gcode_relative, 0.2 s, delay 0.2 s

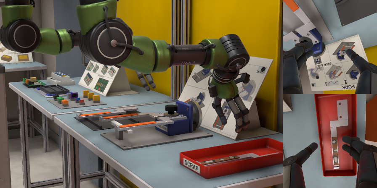R 554 -195 113, 31 1 -95, -5 -100 -2, 58, tips 0 -38 145, 12 37 147, -12 37 146. L 555 257 172, 44 -17 -88, 54 84 11, 79, tips 0 49 145, 12 -48 147, -12 -48 147. Base. Camera -311 -1164 439, 50 85 -18, 86 -51 -1

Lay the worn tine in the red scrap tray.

T1 G91 G1 X-1.0 Y1.4 Z2.0 A0.1 B-1.0 C-0.1 S60.2
T2 G91 G1 X0.5 Y-0.1 Z-0.3 A0.0 B0.0 C0.0 S79.6
